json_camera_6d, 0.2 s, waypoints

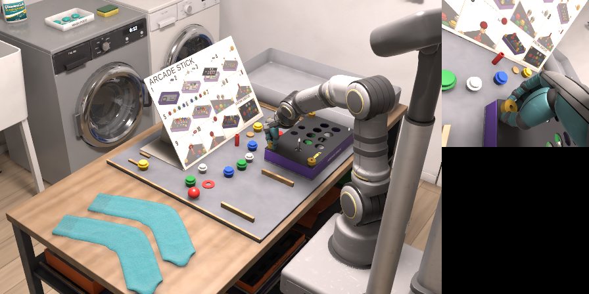R 156 -11 1728, -2 84 54, -28 -53 80, 16, tips 12 24 105, 17 53 106, 3 52 105. Base. Camera 1023, 1 -83 -55
{"arm": {"position": [0.156, -0.011, 1.728], "rotation": [-0.959, 0.140, -0.246, -0.283, -0.527, 0.802], "gripper": 0.016, "thumb": [0.012, 0.024, 0.105], "index": [0.017, 0.053, 0.106], "middle": [0.003, 0.052, 0.105]}, "base": [0.000, 0.000, 0.000]}

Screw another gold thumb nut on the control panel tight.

{"arm": {"position": [0.156, -0.012, 1.728], "rotation": [-1.000, -0.020, 0.011, 0.020, -0.554, 0.832], "gripper": 0.001, "thumb": [0.015, 0.045, 0.098], "index": [0.017, 0.036, 0.100], "middle": [0.004, 0.045, 0.102]}, "base": [0.000, 0.000, 0.000]}
